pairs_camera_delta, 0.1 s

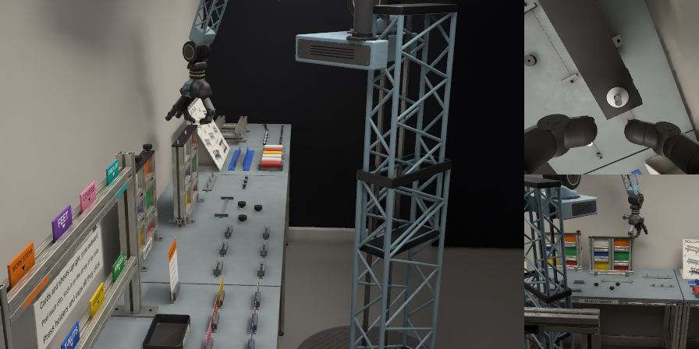R -253 -201 2569, -2 95 30, -84 -18 51, 24, tips 0 -25 158, 30 121 160, 0 22 160, -30 121 160. Base. Camera 1621, 1 -96 -28

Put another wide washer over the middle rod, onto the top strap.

position x=+30 y=+31 z=+41 rotation rx=-0.3 ry=-1.0 rz=-0.3 thumb thumb_x=+0 thumb_y=+0 thumb_z=+0 index index_x=+0 index_y=+2 index_z=-2 middle middle_x=+0 middle_y=+0 middle_z=+0 ring ring_x=+0 ring_y=+3 ring_z=-3 | base forward=+0 left=+0 turn_left=+0.0
